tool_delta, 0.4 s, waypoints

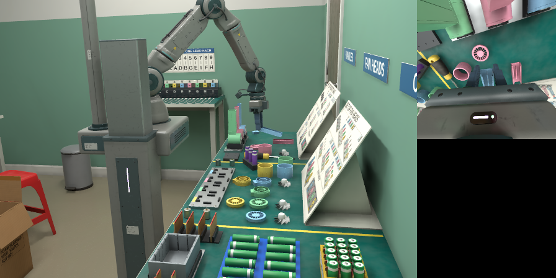R 210 388 1728, 6 100 -6, 38 4 92, 30. Base. Camera 1285, -1 24 97, 100 4 0

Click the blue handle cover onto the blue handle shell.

R517510382507551492490 B500500500
